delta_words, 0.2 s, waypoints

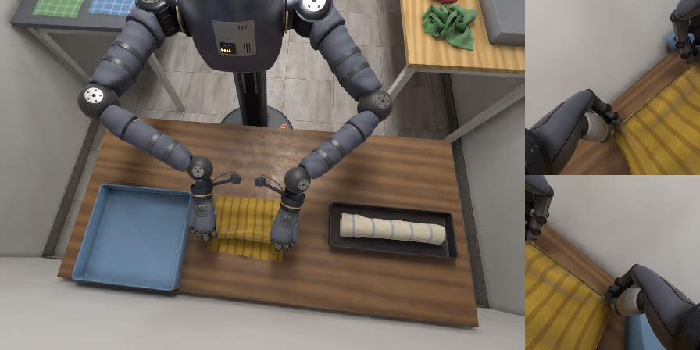R -182 804 78, 0 94 -34, 1 -34 -94, 0, tips 15 40 125, 22 52 126, 4 52 126, -13 47 122, -28 49 110. L 17 804 53, -9 94 -32, 26 34 91, 0, tips 15 -40 124, 23 -48 125, 5 -50 125, -13 -47 122, -28 -49 109. Base. Camera 877, -3 95 32, 100 3 0

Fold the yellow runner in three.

R left 3 down 27 near 25 tipaway 0t503523490i498488495m500492496r500501500l500500500 L left 3 down 27 near 26 tipaway 0 open 1t503481492i497510495m500505498r500499500l500500500 B500500500
